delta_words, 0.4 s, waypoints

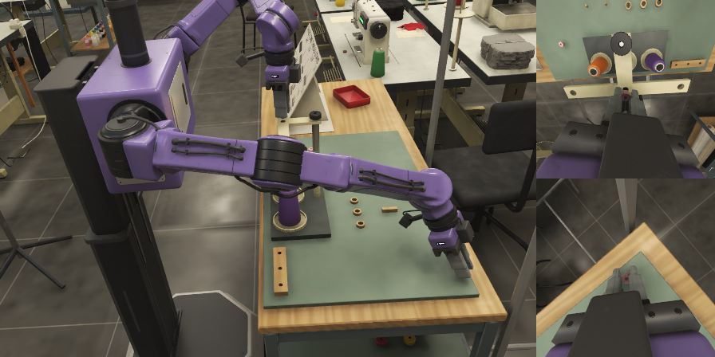R 368 751 694, 41 88 -23, -50 0 -87, 17. L -4 493 1001, -1 100 0, -25 0 -97, 17. Base. Camera 1589, -4 57 82, 100 8 0

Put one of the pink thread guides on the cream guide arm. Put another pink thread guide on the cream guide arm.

R right 1 close 17 L down 13 tipaway 0 close 17 B500500500
